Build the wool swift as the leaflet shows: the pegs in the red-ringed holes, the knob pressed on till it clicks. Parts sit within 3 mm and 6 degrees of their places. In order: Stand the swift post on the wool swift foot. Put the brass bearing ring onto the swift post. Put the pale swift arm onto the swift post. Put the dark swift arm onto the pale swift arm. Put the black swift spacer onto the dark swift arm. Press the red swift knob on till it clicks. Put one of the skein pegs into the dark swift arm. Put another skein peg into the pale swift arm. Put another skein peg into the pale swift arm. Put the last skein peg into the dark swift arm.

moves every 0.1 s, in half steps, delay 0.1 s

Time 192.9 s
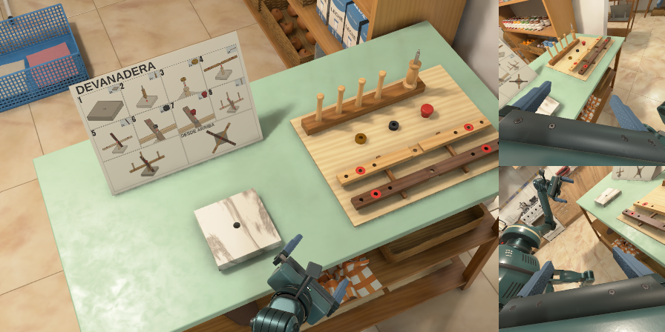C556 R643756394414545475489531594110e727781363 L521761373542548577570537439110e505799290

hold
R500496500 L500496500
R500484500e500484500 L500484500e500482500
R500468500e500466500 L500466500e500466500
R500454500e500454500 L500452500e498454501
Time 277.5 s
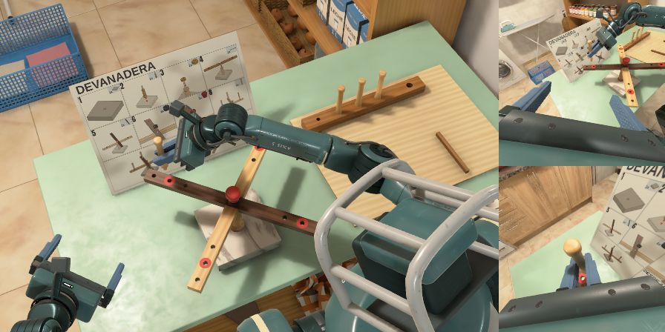C556 R434769436421561504505501600013e550752418 L416738368511548587588537469110e432776284

R507526488
R503518495
R502516499
R500518500
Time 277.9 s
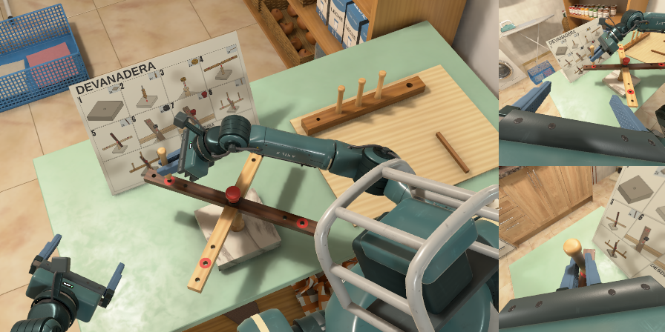C556 R436774434421561504505501600013e552756419 L417738368511548587588537469110e432776284

R500518500
R500516500
R502514499
hold
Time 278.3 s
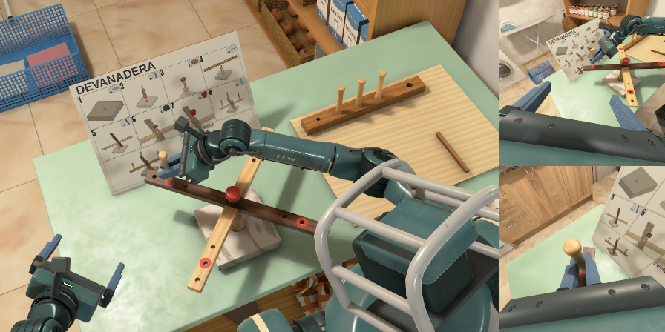C556 R436778434421561504505501600013e553758419 L417738368511548587588537469110e432776284

R500504500
hold
hold
hold
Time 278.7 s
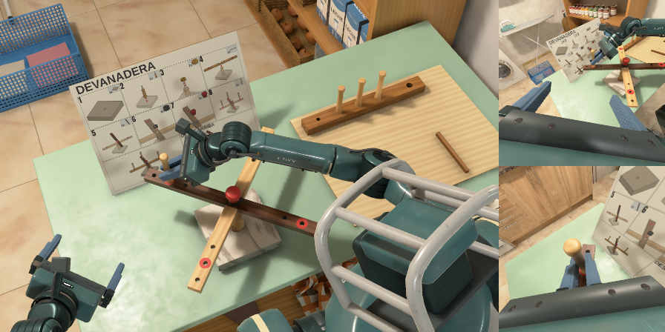C556 R436779434421561504505501600013e553758419 L416738368511548587588537469110e432776284

R500500500500500500519
hold
hold
hold
hold
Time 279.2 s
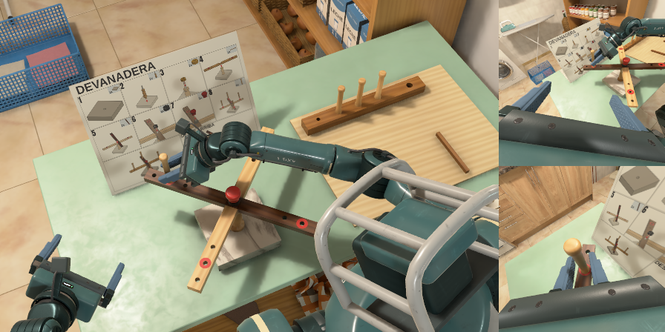C556 R436779434421561504505501600032e553758419 L417738368511548587588537469110e432776284

hold
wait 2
R515488500
R531476499
R554466499
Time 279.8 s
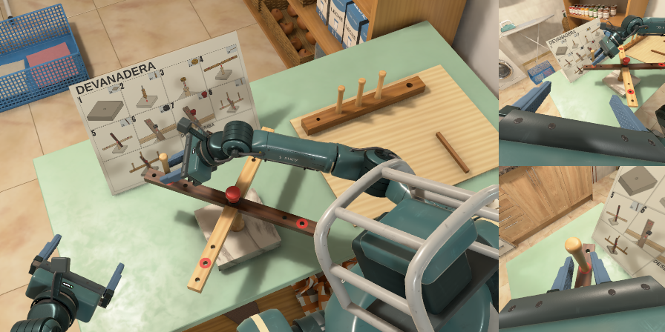C556 R438778434421561504505501600032e554758419 L416738368511548587588537469110e432776284

R571464502500502500500
R587478513500508500500
R594496523500514500500
R598512528500518500500
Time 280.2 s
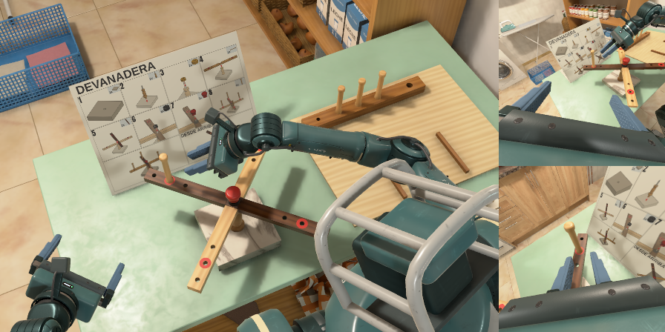C556 R454772436421561508510500600032e568759428 L417738368511548587588537469110e432776284

R598518530498518501503
R599520532498518499500
R597520535499518498500
R597520535499520498500
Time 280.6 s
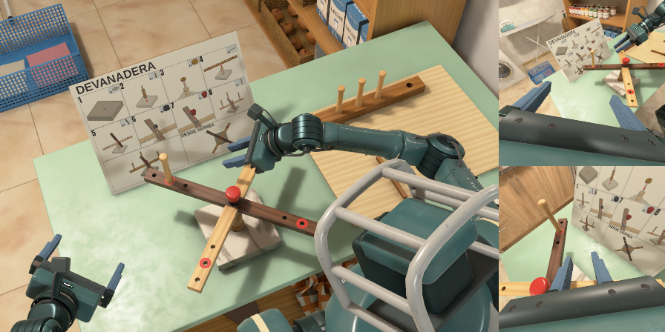C556 R475775443423561518523501597035e588764432 L417738368511548587588537469110e432776284

R599520534500520500500
R599520534500518500500
R597520533500518500500
R595520535498520499500
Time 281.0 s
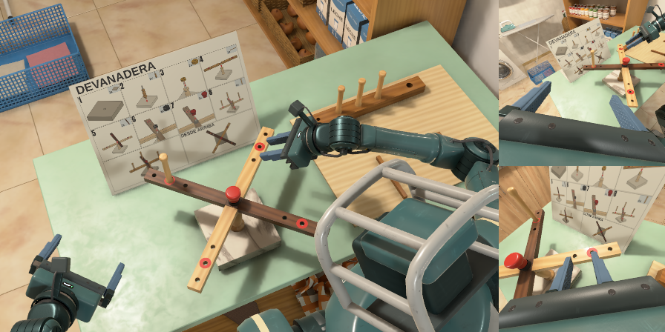C556 R497779451426561529537500593035e607768432 L417738368511548587588537469110e432776284

R596520537499520498500
R595522541500518500500
R592522546500518500503
R588524552499518498500
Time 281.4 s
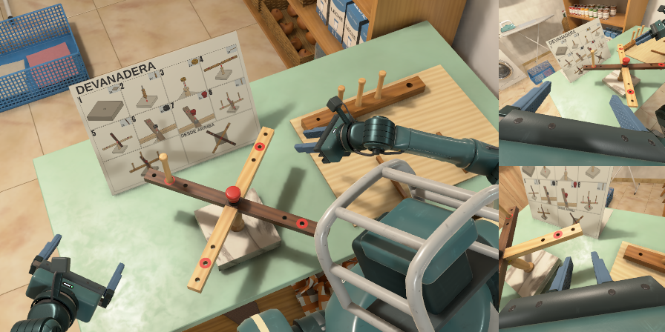C556 R518784459431561539550501587035e626769427 L417738368511548587588537469110e432776284

R583524557500518500500
R576526563500518500500e550486477
R572528571500518500500
R562530580500518500500
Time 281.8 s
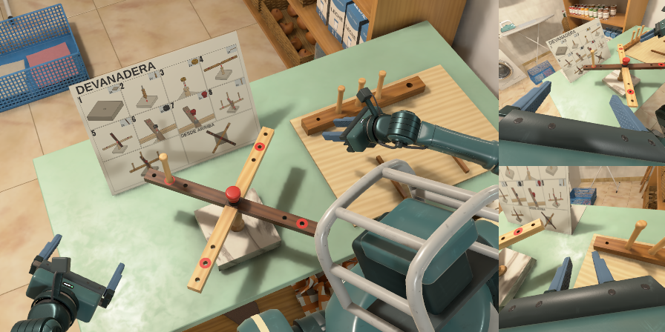C556 R535789473437561548561501579038e639767421 L417738368511548587588537469110e432776284

R551532585500516500500
R537530585500514500500
R526526582500512500500
R515520566500508500500
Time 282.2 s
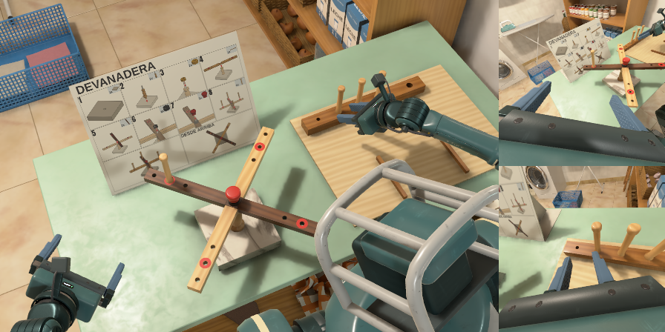C556 R545796491443561555570501571038e641767420 L417738368511548587588537469110e432776284

R509514545500506500500
R504508522
hold
hold
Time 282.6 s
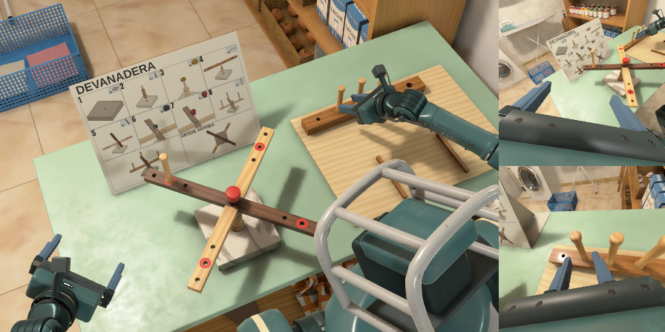C556 R547799499445561556572501569038e637768422 L417738368511548587588537469110e432776284

hold
R494508508
R486516516500500500496
R479522523
R478526525501500498500
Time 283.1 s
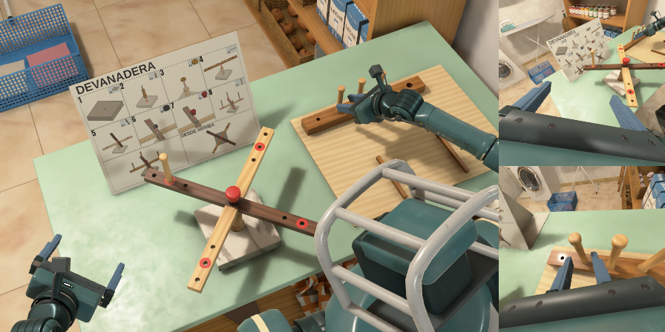C556 R545801502445561556572502569034e635769423 L417738368511548587588537469110e432776284

R479524523
R484518517
R490510509
R497504503500500500497
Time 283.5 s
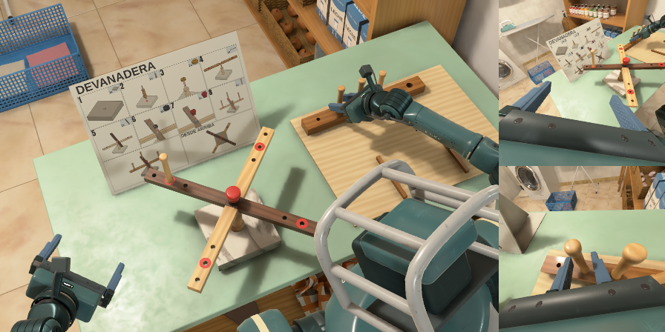C556 R541806506445562557572501569034e628772425 L416738368511548587588537469110e432776284

R500500500500500500497
R502500499500500500469
hold
R500500500
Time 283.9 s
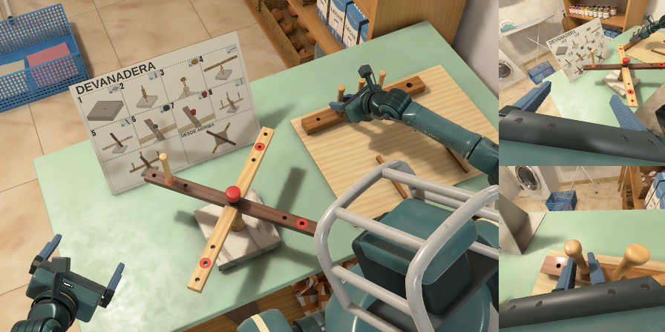C556 R540806506445562557572500569022e628772425 L417738368511548587588537469110e432776284

hold
hold
hold
R500492500
R500482500
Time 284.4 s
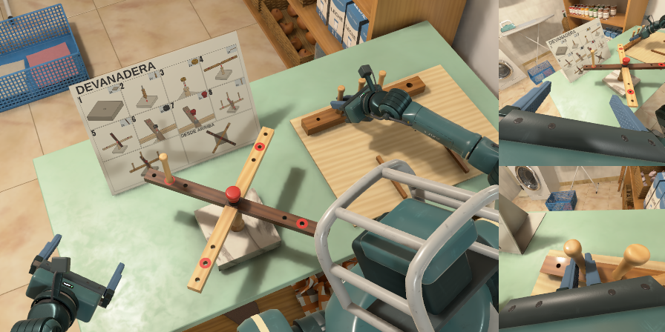C556 R540806506445562557572500569013e628772425 L417738368511548587588537469110e432776284

R500474500
R499466498
R495452489501498502500
R487442475500494500500e512474505
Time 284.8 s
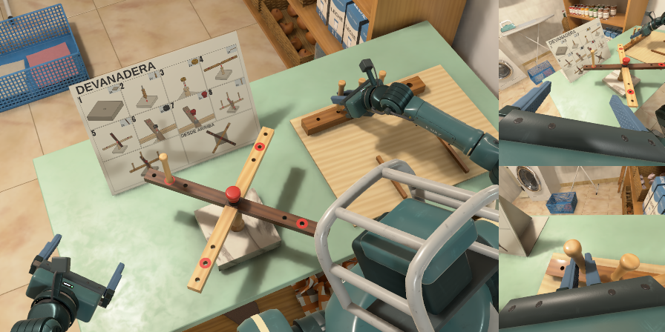C556 R540799506445562557572501569013e628770426 L417738368511548587588537469110e432776284

R471448448500488500500
R457458421500484500500
R451464408500480500500
R450464406500478500500
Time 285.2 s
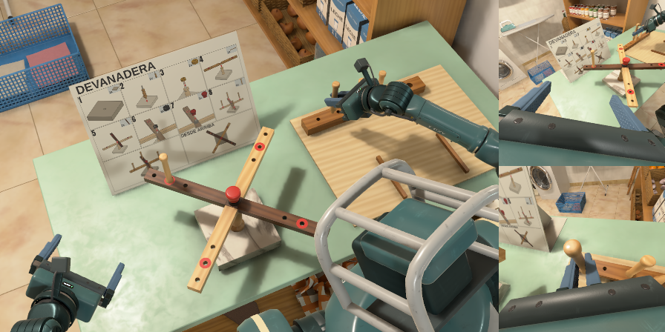C556 R533788492440561552565500576013e631766426 L417738368511548587588537469110e432776284

R448466407498478501500
R448466407498478501500
R448466407498480501500
R446468407500480500500
